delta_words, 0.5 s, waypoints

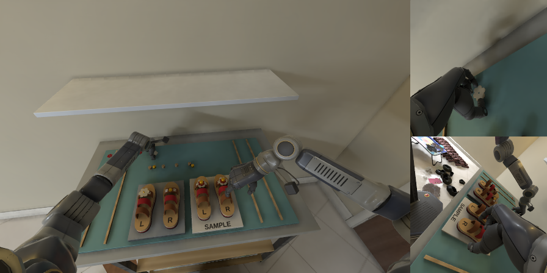R 119 531 277, 0 100 0, -99 0 -12, 43, tips 15 7 125, 15 87 125, 7 43 74, -10 40 66, -22 39 59. L -277 661 572, 0 100 0, 23 0 -97, 19, tips 17 -22 107, 17 -69 108, 6 -44 69, -10 -40 61, -21 -39 56. Base. Camera 670, 0 68 73, 100 0 0

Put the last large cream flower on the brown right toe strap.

R right 0 tipaway 0 close 1t500499500m500500500r500500500l500500500 L right 20 up 40 near 30 cw 7 close 15t500497499i501505499m500500496r500500497l500499498 B500500500
